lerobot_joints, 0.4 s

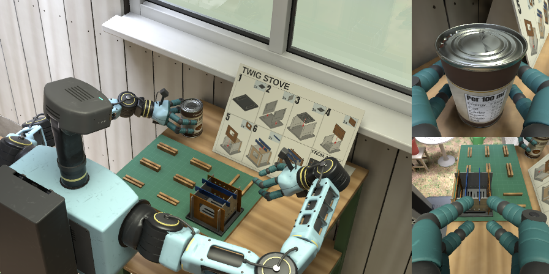R joints 64 84 -51 94 -38 91 -164, 424 -310 202, 0 82 -58, 100 0 0, 15, tips 19 -15 131, 19 16 131, -19 16 131, -19 -16 131. L joints 54 35 -57 65 -53 34 -162, 686 102 55, 55 -79 -26, -82 -57 0, 68, tips 19 42 131, 19 -42 131, -19 -43 132, -19 44 131. Torso joints 580. Base. Camera -690 -845 1415, 64 41 -65, 56 -83 2
{"right_j1.pos": 63.8, "right_j2.pos": 83.9, "right_j3.pos": -50.8, "right_j4.pos": 93.7, "right_j5.pos": -38.1, "right_j6.pos": 90.5, "right_j7.pos": -164.4, "right_grip.pos": 13, "right_thumb_x.pos": 18.6, "right_thumb_y.pos": -15.3, "right_thumb_z.pos": 130.8, "right_index_x.pos": 18.6, "right_index_y.pos": 15.5, "right_index_z.pos": 131.1, "right_middle_x.pos": -18.6, "right_middle_y.pos": 15.5, "right_middle_z.pos": 131.3, "right_ring_x.pos": -18.6, "right_ring_y.pos": -16.0, "right_ring_z.pos": 131.0, "left_j1.pos": 54.4, "left_j2.pos": 34.7, "left_j3.pos": -56.9, "left_j4.pos": 65.2, "left_j5.pos": -53.3, "left_j6.pos": 34.0, "left_j7.pos": -162.2, "left_grip.pos": 61, "left_thumb_x.pos": 18.5, "left_thumb_y.pos": 42.2, "left_thumb_z.pos": 131.1, "left_index_x.pos": 18.6, "left_index_y.pos": -42.3, "left_index_z.pos": 131.0, "left_middle_x.pos": -18.6, "left_middle_y.pos": -43.1, "left_middle_z.pos": 131.5, "left_ring_x.pos": -18.6, "left_ring_y.pos": 43.8, "left_ring_z.pos": 131.2, "t1.pos": 580.3, "forward.pos": 0.0, "left.pos": 0.0, "turn_left.pos": 0.0}

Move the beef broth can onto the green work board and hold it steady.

{"right_j1.pos": 63.7, "right_j2.pos": 83.9, "right_j3.pos": -50.8, "right_j4.pos": 93.8, "right_j5.pos": -38.1, "right_j6.pos": 90.4, "right_j7.pos": -164.5, "right_grip.pos": 13, "right_thumb_x.pos": 18.6, "right_thumb_y.pos": -15.9, "right_thumb_z.pos": 131.5, "right_index_x.pos": 18.6, "right_index_y.pos": 15.4, "right_index_z.pos": 131.3, "right_middle_x.pos": -18.6, "right_middle_y.pos": 15.8, "right_middle_z.pos": 131.2, "right_ring_x.pos": -18.6, "right_ring_y.pos": -16.3, "right_ring_z.pos": 130.9, "left_j1.pos": 54.4, "left_j2.pos": 34.7, "left_j3.pos": -56.9, "left_j4.pos": 65.1, "left_j5.pos": -53.2, "left_j6.pos": 34.1, "left_j7.pos": -162.2, "left_grip.pos": 43, "left_thumb_x.pos": 18.5, "left_thumb_y.pos": 19.3, "left_thumb_z.pos": 127.0, "left_index_x.pos": 18.6, "left_index_y.pos": -7.5, "left_index_z.pos": 123.5, "left_middle_x.pos": -18.6, "left_middle_y.pos": -9.6, "left_middle_z.pos": 124.5, "left_ring_x.pos": -18.6, "left_ring_y.pos": 9.5, "left_ring_z.pos": 124.3, "t1.pos": 580.3, "forward.pos": 0.1, "left.pos": 0.0, "turn_left.pos": 0.0}
